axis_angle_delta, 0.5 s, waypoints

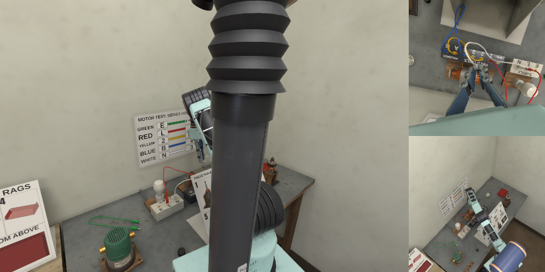R 607 -162 209, -18 -8 -98, -63 77 5, 11. Base. Camera -214 242 671, 84 -43 -34, -45 -89 2

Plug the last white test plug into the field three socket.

position: 0.9 -1.8 -5.5; rotation: -0.81 0.47 -0.35 7.9; gripper: 0.0
base: 0.0 0.0 0.0
